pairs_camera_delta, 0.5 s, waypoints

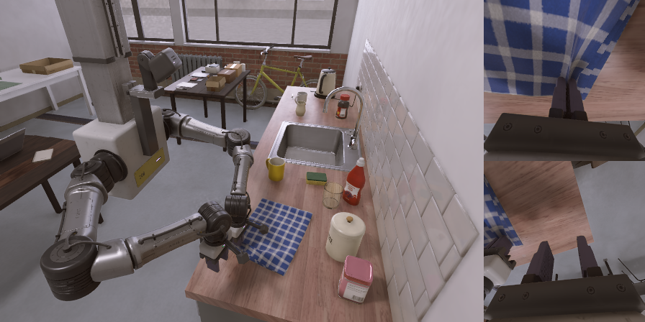R -73 300 816, 0 84 54, -49 47 -74, 38. L -17 297 1009, 1 84 54, -49 48 -73, 3. Camera 1722, -1 -84 -54

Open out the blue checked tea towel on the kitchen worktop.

R: position x=+0 y=+0 z=+0 | L: position x=+8 y=-15 z=-5 rotation rx=+0.1 ry=+0.0 rz=+0.0 grip=-1
